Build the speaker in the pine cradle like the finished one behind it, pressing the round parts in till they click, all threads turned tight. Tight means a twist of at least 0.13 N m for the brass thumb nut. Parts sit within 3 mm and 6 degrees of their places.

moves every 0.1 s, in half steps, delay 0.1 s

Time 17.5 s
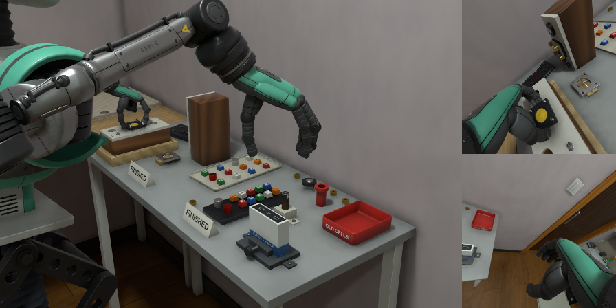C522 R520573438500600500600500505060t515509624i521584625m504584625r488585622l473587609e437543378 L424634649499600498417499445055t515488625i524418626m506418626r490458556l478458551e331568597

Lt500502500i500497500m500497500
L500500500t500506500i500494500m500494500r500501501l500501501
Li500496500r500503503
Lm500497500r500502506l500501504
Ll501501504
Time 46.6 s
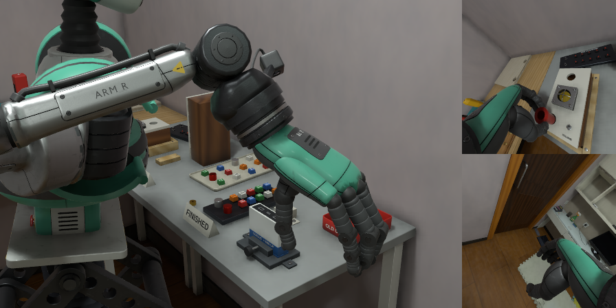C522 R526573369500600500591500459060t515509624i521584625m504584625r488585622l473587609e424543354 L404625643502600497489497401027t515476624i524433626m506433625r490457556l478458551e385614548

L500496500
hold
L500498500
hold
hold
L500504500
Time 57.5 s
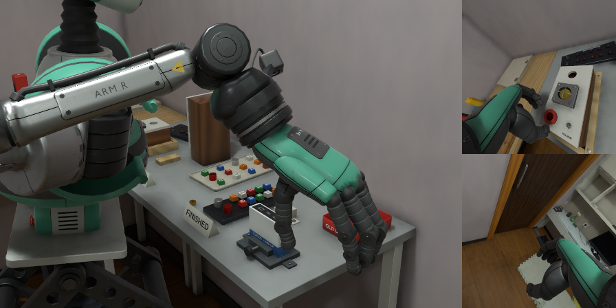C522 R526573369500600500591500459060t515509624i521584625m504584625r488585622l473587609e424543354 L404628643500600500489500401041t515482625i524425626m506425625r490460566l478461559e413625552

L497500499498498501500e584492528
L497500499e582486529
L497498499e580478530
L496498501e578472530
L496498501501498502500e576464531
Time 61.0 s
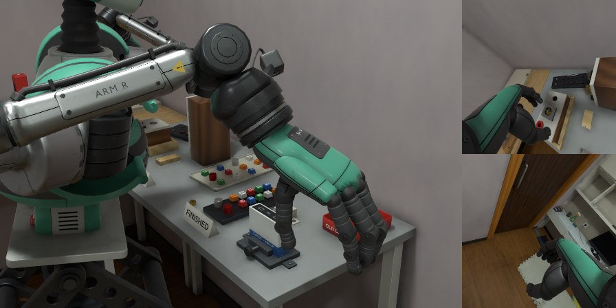C522 R526573369500600500591500459060t515509624i521584625m504584625r488585622l473587609e424543354 L437592628499600500489500401052t515486625i524420626m506419625r490460566l478461559e489573559

L604498454499502498500e508576411
L604500454e488590421
L604500454e477588429
L604500454e469578439
L604500454501502497500e463570452
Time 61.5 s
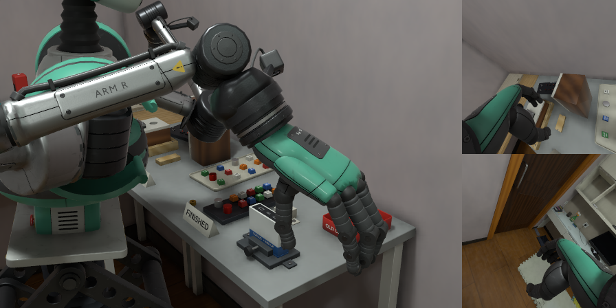C522 R526573369500600500591500459060t515509624i521584625m504584625r488585622l473587609e424543354 L464592615499600500489500401052t515486625i524420626m506419625r490460566l478461559e491592536

L604500454e462564468
L605500452e462554482
L606500453e462544497
L604500454e466534511
L604500454497502499500e473524521
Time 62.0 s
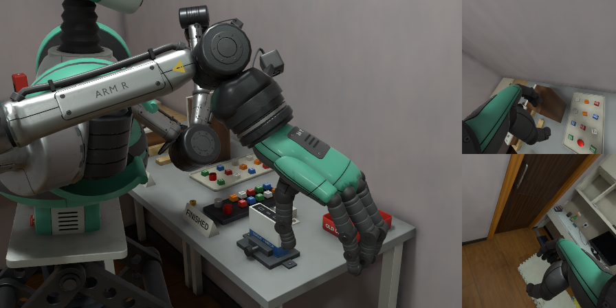C522 R526573369500600500591500459060t515509624i521584625m504584625r488585622l473587609e424543354 L492592602500600501489501401052t515486625i524420626m506419625r490460566l478461559e481608527

L603500453e483516528
L603500453e496502519
L604500454e511490505
L604498454e519480497
L604498454e524474496
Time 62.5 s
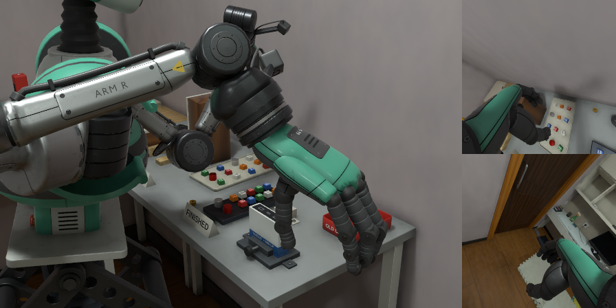C522 R526573369500600500591500459060t515509624i521584625m504584625r488585622l473587609e424543354 L519592589500600500488500401052t515486625i524420626m506419625r490460566l478461559e478610531

L603500456e526472499
L603506456e525472505
L601518457e519476514
L588540463e507486522
L566570473e490508528
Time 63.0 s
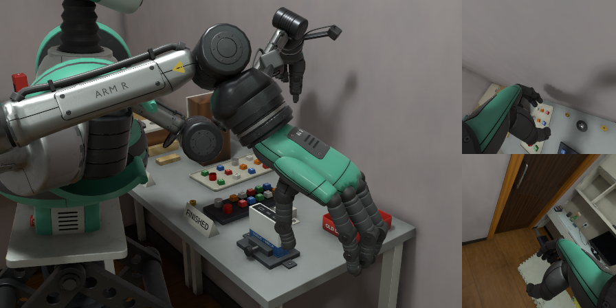C522 R526573369500600500591500459060t515509624i521584625m504584625r488585622l473587609e424543354 L547594576500600501488500401052t515486625i524420626m506419625r490460566l478461559e484604531

L542596484e473526532
L519610497e463540520
L505612504e458542502
L501614504e458542492
L501608502500502500500
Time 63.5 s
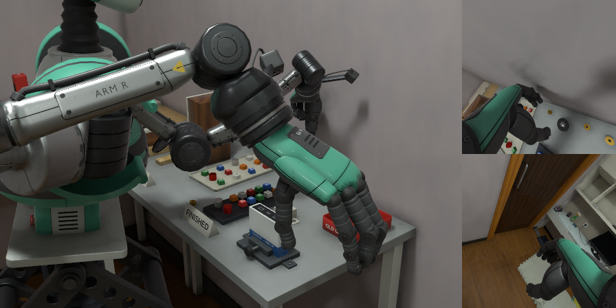C522 R526573369500600500591500459060t515509624i521584625m504584625r488585622l473587609e424543354 L554621573500600500488500401052t515486625i524420626m506419625r490460566l478461559e477610536

L500598500
L498578501
L499562503
L499542503e487508509
L500518500e493504512
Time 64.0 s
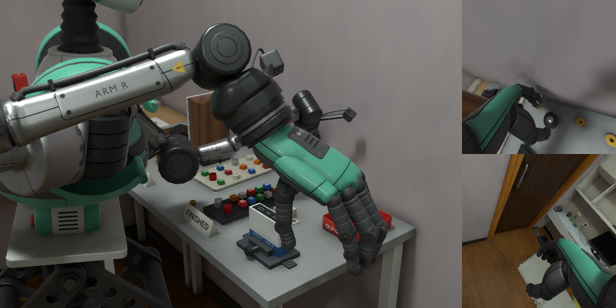C522 R526573369500600500591500459060t515509624i521584625m504584625r488585622l473587609e424543354 L554643573500600500488500401052t515486625i524420626m506419625r490460566l478461559e470617534

L500504500
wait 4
L498498501
hold
hold
hold
L498514497e494502509
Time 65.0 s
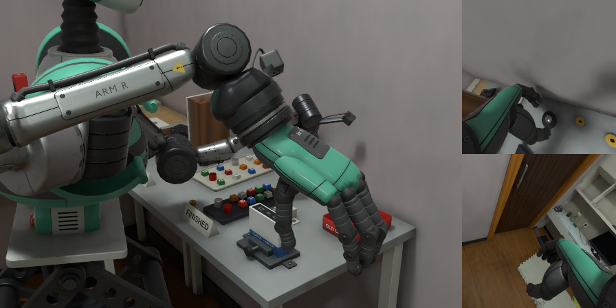C522 R526573369500600500591500459060t515509624i521584625m504584625r488585622l473587609e424543354 L554644573500600500488500401052t515486625i524420626m506419625r490460566l478461559e469617535

L497530495e488504518
L497534495e486506519
L498528497e490504514
L499522498e493502512
L500520500t500495500i500503500m500503500e494500513
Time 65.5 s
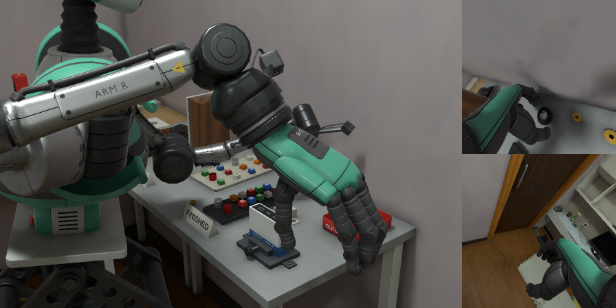C522 R526573369500600500591500459060t515509624i521584625m504584625r488585622l473587609e424543354 L553651572500600500488500401052t515486625i524420626m506419625r490460566l478461559e466618538

Lt500493500i500505500m500505500e496500512
Li500505500m500505500
L500498500t500495500i500506500m500505500e499498513
Lt500496500i500506500m500505500e498496516
Lt500496500i500506500m500505500
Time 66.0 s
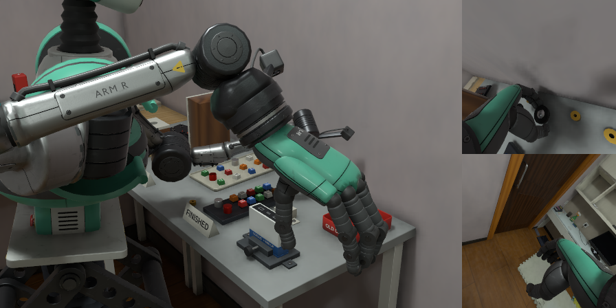C522 R526573369500600500591500459060t515509624i521584625m504584625r488585622l473587609e424543354 L553653572500600500488500401040t515480625i524425626m506425625r490460566l478461559e465618541

Lt500495500i500506500m500505500
L500500500t500497499i499502499m500501499
Lt501490498i499504499m500503499r500500499l501500499
Lt501484496i499506498m500506498r500500497l501499497
Lt501483496i499508498m500507498
